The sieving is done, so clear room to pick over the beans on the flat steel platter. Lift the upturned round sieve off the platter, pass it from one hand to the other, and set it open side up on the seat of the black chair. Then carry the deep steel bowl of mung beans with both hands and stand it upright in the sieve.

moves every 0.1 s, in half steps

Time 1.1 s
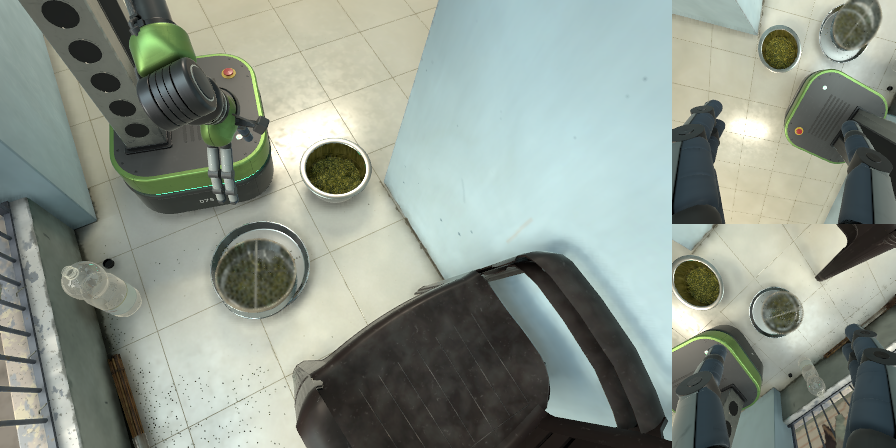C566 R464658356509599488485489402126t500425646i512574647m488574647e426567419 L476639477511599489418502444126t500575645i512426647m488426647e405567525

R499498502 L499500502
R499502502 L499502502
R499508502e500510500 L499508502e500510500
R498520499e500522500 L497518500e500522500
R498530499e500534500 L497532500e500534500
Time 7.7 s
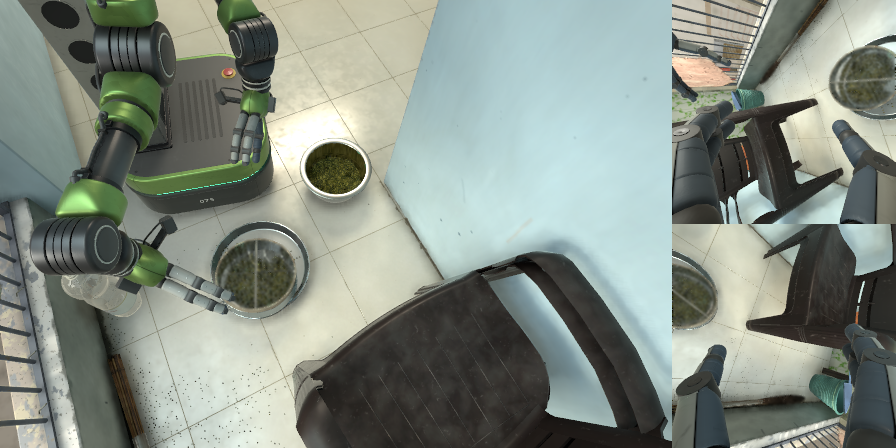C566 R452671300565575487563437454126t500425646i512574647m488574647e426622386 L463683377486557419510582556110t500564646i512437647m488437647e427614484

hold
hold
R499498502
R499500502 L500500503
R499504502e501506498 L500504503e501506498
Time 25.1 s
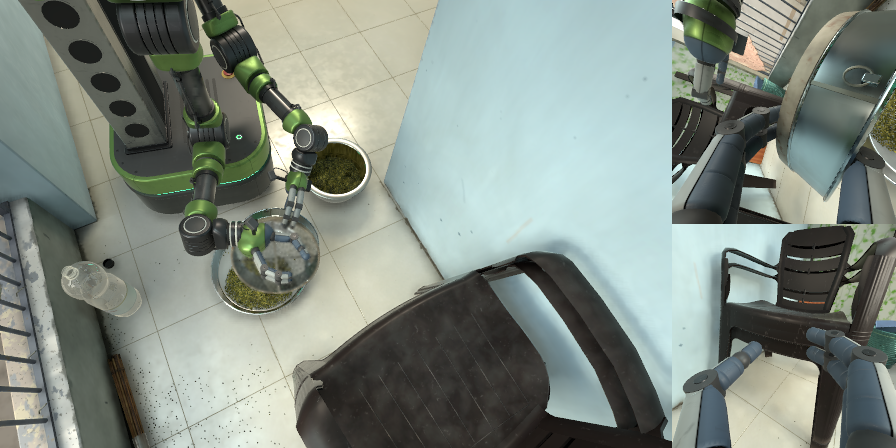C566 R489711324583495444444482419049t500466646i512533646m488533646e425726426 L483742365486513402465592517016t500526642i512494647m488492647e440706481

R498476503506494489500 L600460512509462537500
R498476503506494489500 L599460513509462537500
R498478503509494489500 L596460514509462537500t500491500i500526483m500529481
R498480503509492489500 L593458517509462537500
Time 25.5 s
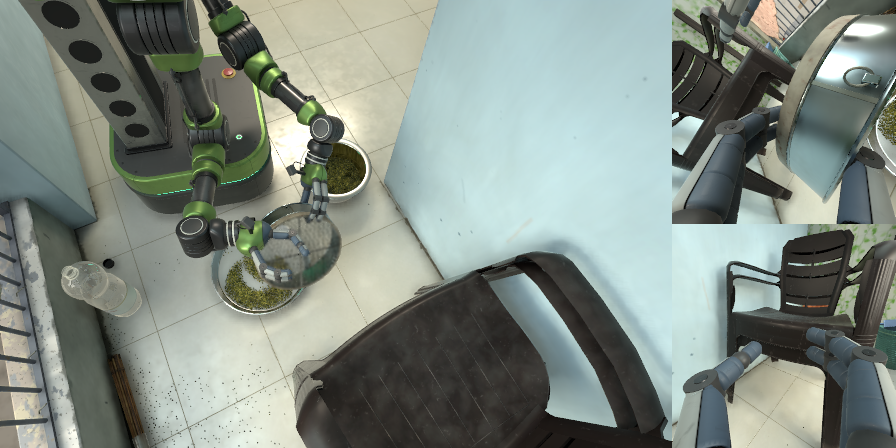C566 R489707325584492447446489417049t500466646i512533646m488533646e425726424 L500736367505518402443581512017t500527642i512494647m488492647e446702481

R496482502510492487500 L591456517508462539500
R496482502510492487500 L586456519508464539500
R497484500511492486500 L584456520506464541500
R499484502511490486500 L578454520504464541500
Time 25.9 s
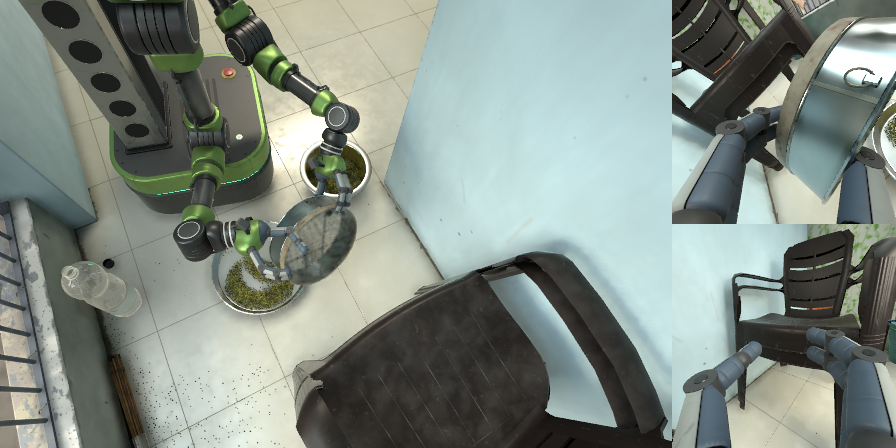C566 R488705325586489450450498414049t500466646i512533646m488533646e426726423 L515730370520526406425566502017t500528642i512494647m488492647e452697480

R499486502513490487500 L574452519504464541500
R498488503513490487500 L568452520502466542500
R496490502513492487500 L564450519501466544500
R496490502511492486500 L558450520498468544500
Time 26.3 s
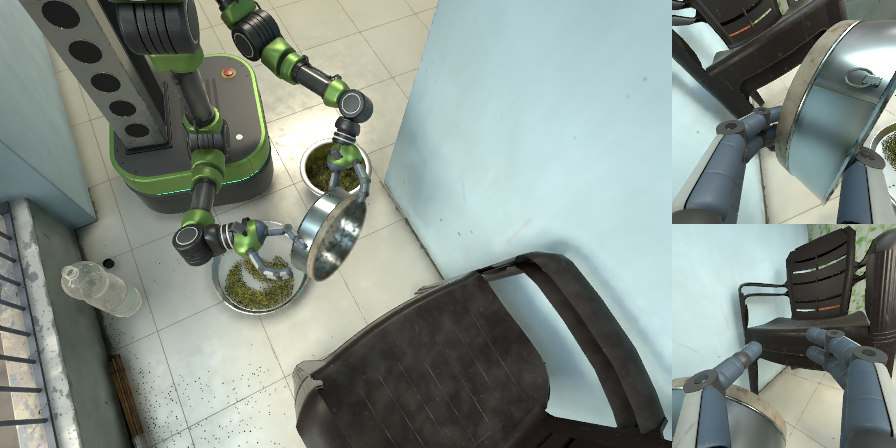C566 R488703325588486454455508411049t500466646i512533646m488533646e426727421 L527722373531535412412546487018t500528643i512494647m488492647e458692480

R499490502511492486500 L554448519497468543500
R500490503513492487500 L546446516496470545500
R502490504511492489500 L540446514494472546500
R502490504511494489500 L533444510493474548500
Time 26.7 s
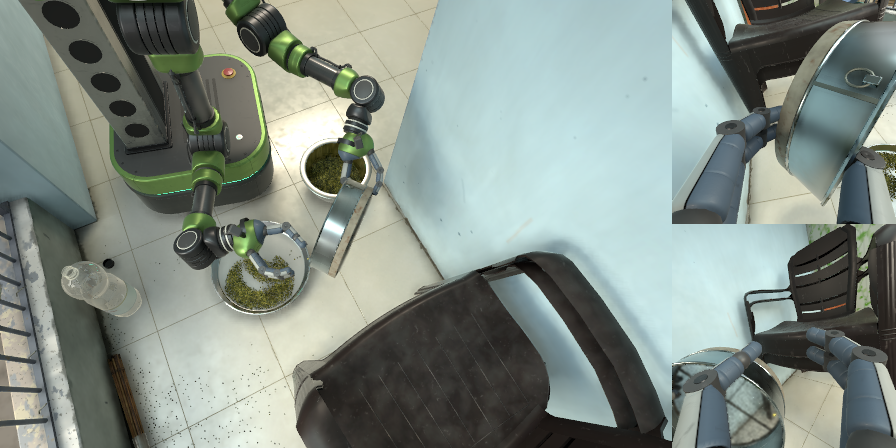C566 R488701326588482457459517410049t500466646i512533646m488533646e426727419 L535714376536542417407522471018t500528643i512494647m488492647e462687480

R504492505509494489500 L527444508492476547500i500526482m500530480
R507492508507496491500 L519442505490478548500
R508490509506496492500 L516440502488480549500
R510490510505498494500 L512442501486482547500
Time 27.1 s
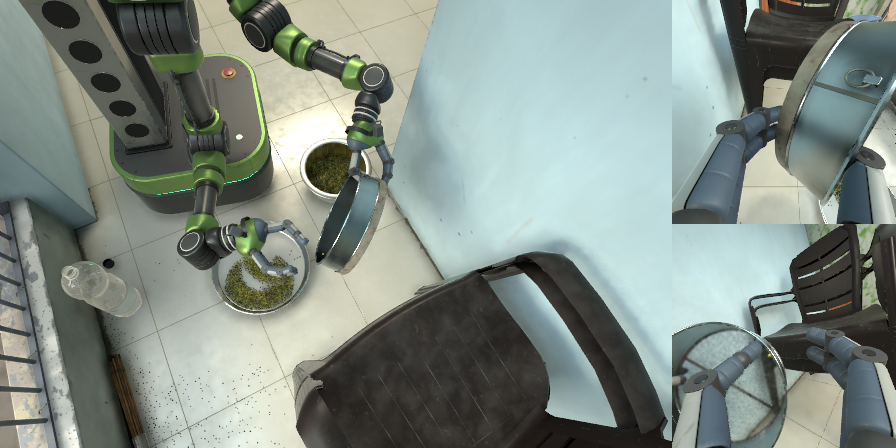C566 R490700327589480458463523410049t500466646i512533646m488533646e426727420 L539705376534548419409495459018t500528643i512494647m488492647e466683479

R511490511504498495500 L507444498486484545500
R513490513 L502452497488488539500
R513490513501500498500 L500462497489490530500
R508492509 L498476499494494518500
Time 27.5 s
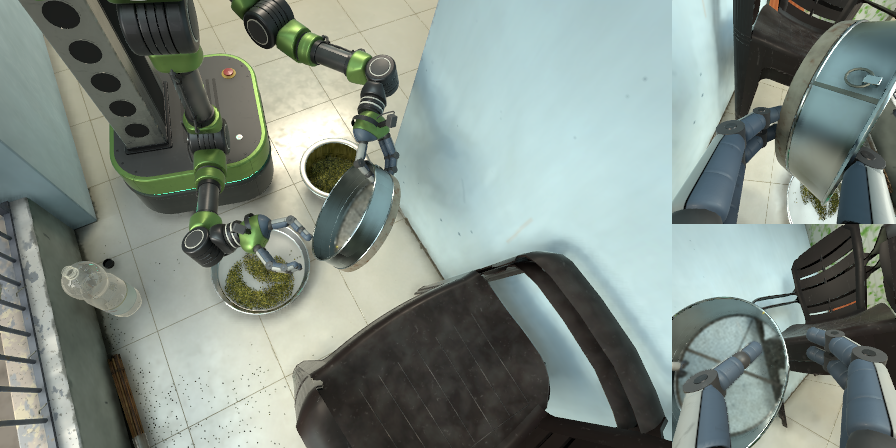C566 R492699329588479458464525410049t500466646i512533646m488533646e426727421 L540698376529551419416474453018t500528643i512494647m488492647e468680479

hold
Lt500490500i500527481m500530479
L499496502
hold
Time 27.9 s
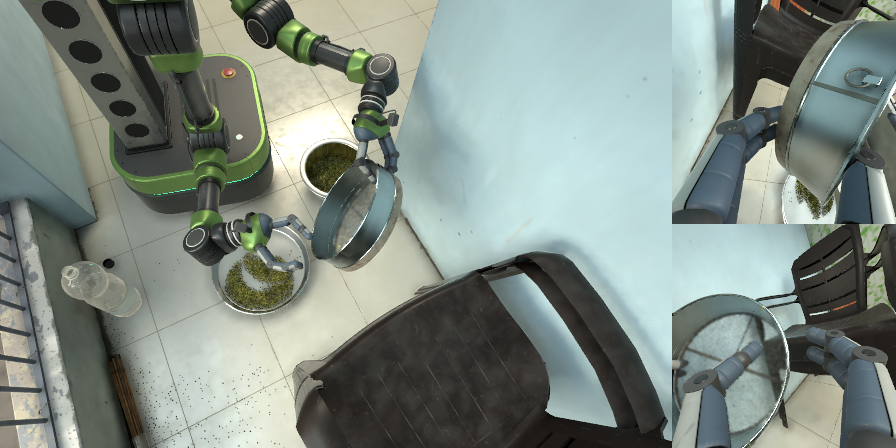C566 R492699329588479458463525410049t500466646i512533646m488533646e426727421 L539698376529551419417472453019t500529643i512494647m488492647e468680479

hold
R499498502
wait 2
L496496502
hold
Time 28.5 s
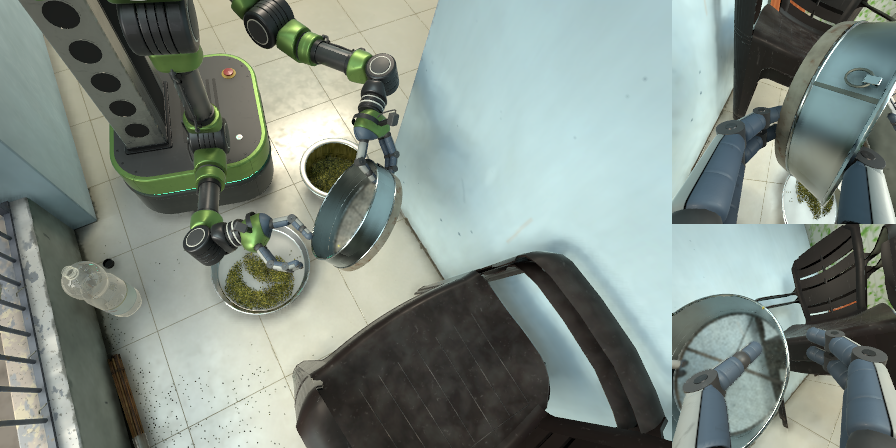C566 R492699329588479458463525410049t500466646i512533646m488533646e426727421 L539697376529551419417472453019t500529643i512494647m488492647e468680479

hold
hold
R512512501498502499500t500504500i500496500m500496500
R526526500497504500500t500505500i500495500m500495500
